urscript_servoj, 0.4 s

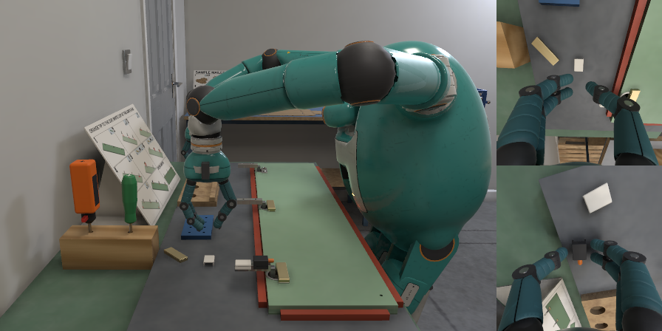R joints 93 59 -107 62 -67 63 26, 572 -369 39, -1 0 -100, -98 18 1, 34, tips 0 -26 145, 12 25 147, -12 25 147. L joints 87 76 -83 96 -84 76 -142, 485 331 116, -1 0 -100, -100 1 1, 18, tips 0 18 146, 12 -17 146, -12 -17 146. Torso joints 473. Base. Camera 421 1135 461, -2 -96 -27, -100 2 1
servoj([1.6266, 1.0225, -1.8589, 1.0770, -1.1652, 1.1063, 0.4576]) # right
rq_move(187) # right
set_thumb([0.000, -0.026, 0.145]) # right
set_index([0.012, 0.025, 0.147]) # right
set_middle([-0.012, 0.025, 0.147]) # right
servoj([1.5269, 1.3264, -1.4469, 1.6762, -1.4574, 1.3327, -2.4835]) # left
rq_move(218) # left
set_thumb([0.000, 0.018, 0.146]) # left
set_index([0.012, -0.017, 0.146]) # left
set_middle([-0.012, -0.017, 0.146]) # left
set_torso([0.473])
set_base([0.000, 0.000, 0.0000])

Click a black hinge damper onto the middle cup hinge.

servoj([1.6198, 1.0191, -1.8585, 1.0743, -1.1673, 1.0986, 0.4580]) # right
rq_move(196) # right
set_thumb([0.000, -0.022, 0.145]) # right
set_index([0.012, 0.021, 0.147]) # right
set_middle([-0.012, 0.021, 0.147]) # right
rq_move(217) # left
set_thumb([0.000, 0.019, 0.146]) # left
set_index([0.012, -0.017, 0.147]) # left
